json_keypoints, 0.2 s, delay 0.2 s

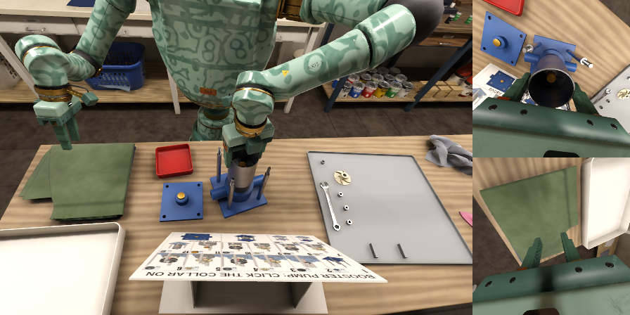R 446 -315 172, 34 -2 -94, 91 25 33, 38. L 425 156 191, -1 0 -100, -49 87 0, 79. Base. Camera 770 148 660, -59 -2 -81, -14 99 8
{"right": {"points": [404.9, -312.6, 284.3, 419.3, -322.5, 162.1, 472.3, -308.3, 181.0]}, "left": {"points": [425.7, 156.0, 311.1, 400.3, 199.0, 191.4, 449.0, 113.1, 190.9]}, "base": [0.0, 0.0, 0.000]}

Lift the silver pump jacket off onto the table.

{"right": {"points": [404.3, -312.6, 284.5, 418.8, -322.6, 162.2, 471.8, -308.3, 181.1]}, "left": {"points": [424.3, 153.6, 398.1, 401.1, 191.8, 278.3, 445.3, 115.4, 277.9]}}
